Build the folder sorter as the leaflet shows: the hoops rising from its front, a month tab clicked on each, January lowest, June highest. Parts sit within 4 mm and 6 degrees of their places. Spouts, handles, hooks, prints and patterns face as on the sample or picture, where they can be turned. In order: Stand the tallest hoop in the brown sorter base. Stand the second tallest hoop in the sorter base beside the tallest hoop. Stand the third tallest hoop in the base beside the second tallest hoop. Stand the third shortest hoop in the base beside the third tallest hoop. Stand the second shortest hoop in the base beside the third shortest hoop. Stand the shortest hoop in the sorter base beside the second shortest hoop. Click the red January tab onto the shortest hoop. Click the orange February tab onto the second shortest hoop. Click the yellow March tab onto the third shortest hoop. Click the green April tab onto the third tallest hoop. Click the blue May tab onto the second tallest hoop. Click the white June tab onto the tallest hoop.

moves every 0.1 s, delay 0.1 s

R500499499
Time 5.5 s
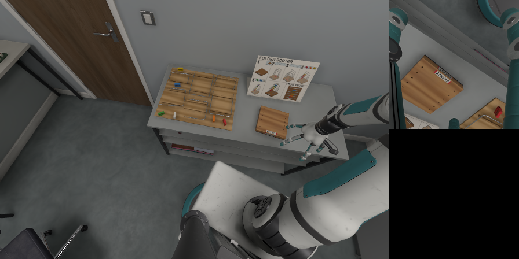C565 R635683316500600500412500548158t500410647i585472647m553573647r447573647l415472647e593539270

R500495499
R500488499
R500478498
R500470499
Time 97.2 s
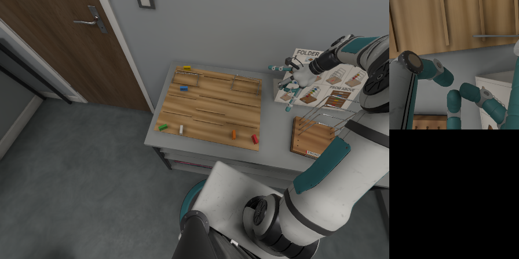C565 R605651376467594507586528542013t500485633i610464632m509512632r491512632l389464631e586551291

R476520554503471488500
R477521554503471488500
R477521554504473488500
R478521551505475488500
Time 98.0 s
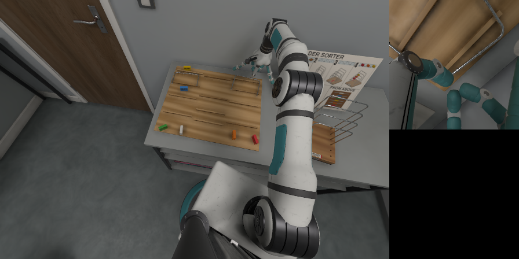C565 R588670419499600502537499593013t500485633i610464632m509512632r491512632l389464631e573592318

R499509506503497498500
R500503501
R500500499
hold
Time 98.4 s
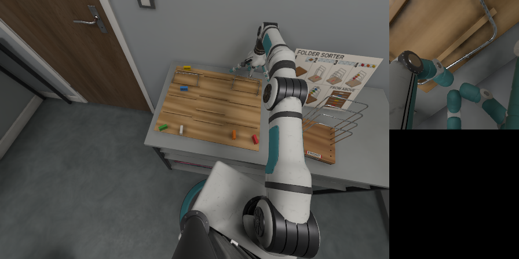C565 R586674422502600505532495594013t500485633i610464632m509512632r491512632l389464631e572595319

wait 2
R501498498500500500500
R501500498
R500504498
R500509498
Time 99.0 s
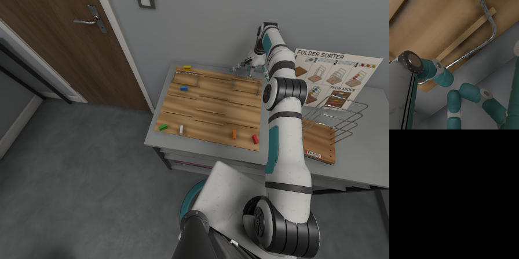C565 R587674422502600505533495594013t500485633i610464632m509512632r491512632l389464631e572595319

R500515497
R500518497
R500516498
R500512498
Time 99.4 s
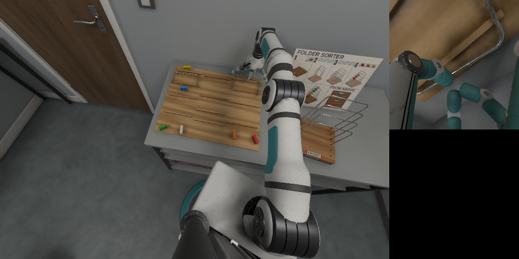C565 R587681422502600505533495594013t500485633i610464632m509512632r491512632l389464631e572599320

R500508498
R500503498
hold
hold
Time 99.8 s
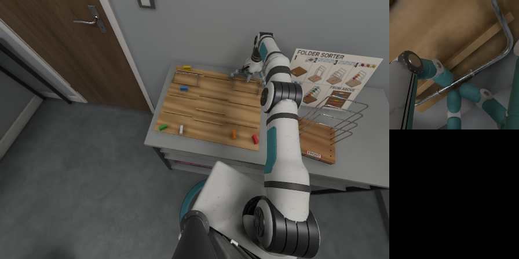C565 R586685422502600505533495594013t500485633i610464632m509512632r491512632l389464631e572600320

hold
hold
hold
R501498498
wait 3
Rt500503500i503499497m498498500r502498500l498499498
Rt500505500m497496500r503496500
Rt500505500
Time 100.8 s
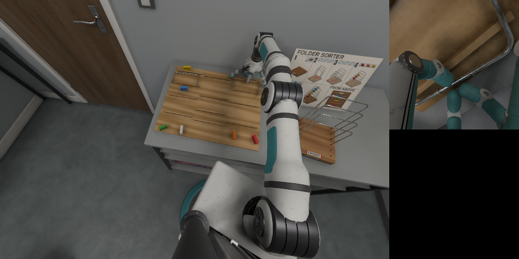C565 R587685422502600505533495594010t500487633i610464632m508511633r493511633l389464631e572600320

Rt500505500m497496500r503496500
Rt500505500m497496500r503496500
Rt500505500m496495500r504496500
Rt500501499m498499498r502499498
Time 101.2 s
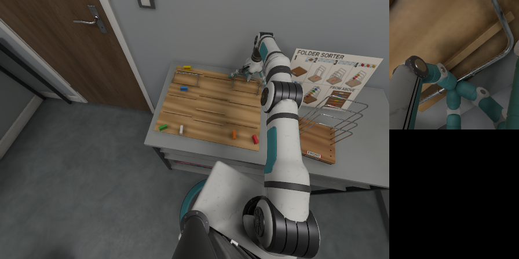C565 R587685422502600505533495594003t500492634i610464632m507508635r493508635l389464631e572600320

Rt500502497i502499498m497497496r503497496l499500499
Rt500504495i499500501m496496494r504496494l502501502
Rt500505495i495501504m495495494r504495494l506502505
Ri493502506l507502506
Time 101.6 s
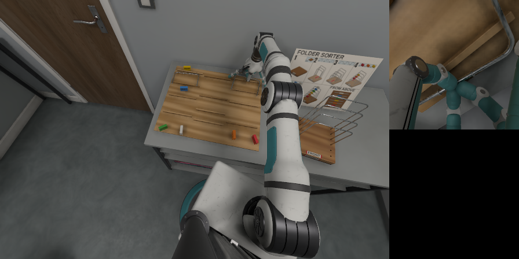C565 R587685422502600505533495594003t500492632i609465633m507508634r493508634l391465633e572600320

R500497498t500505496i493502506m496495495r504495495l507502506
R500495498t500504497i494502505m496496496r504495496l506502505
R499488496r504496496
R497478492
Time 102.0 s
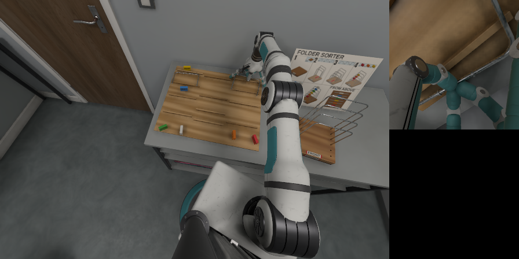C565 R586683421502600505533495594003t500492632i601467639m507508634r493508634l399467639e572598319

R495467487
R494459479t500504497
R493456474t500504498i501500499
R492457473l498499499
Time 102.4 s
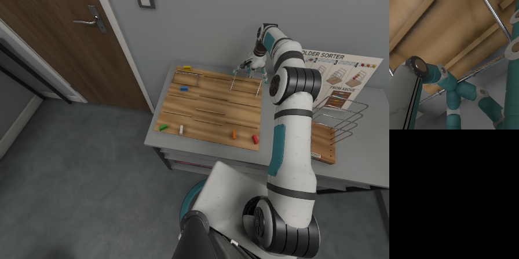C565 R584667414502600505533494594003t500492633i599468641m507508634r493508634l401468641e570576313

R493459478500500501500
R496458486t500504497i503499498
R499462493
R500472497i505498497r503496496
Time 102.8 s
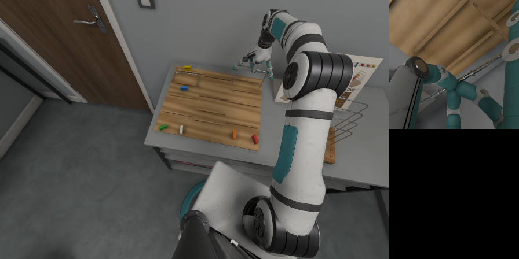C565 R582650408501600506533494594003t500492633i598468641m507508634r494508634l399467639e569562306

R500484498
R500493499
hold
Ri499500500
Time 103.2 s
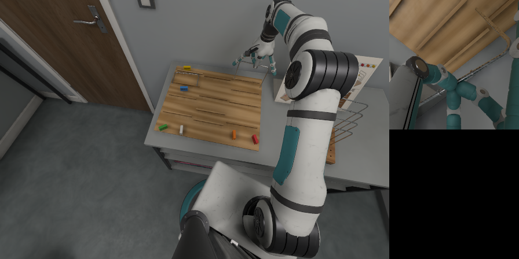C565 R581646408501600505533495594003t500492633i601467639m507508634r493508634l399467639e569562305

R501498498
R502498495i498501501m497497497
R503497489499502501500i496502502
R505496479498506503500i495502503
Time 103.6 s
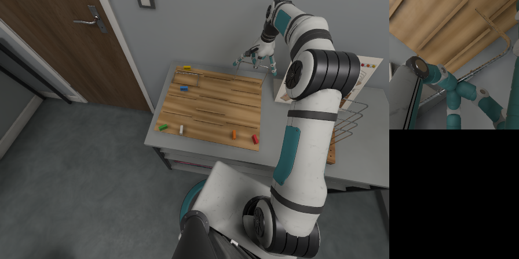C565 R582646406501600504534496594003t500492633i599468640m507508634r493508634l399467639e569560304

R509495466497511506500
R513493453497515507500i496501502
R516492442496519509500
R516491437496522509500
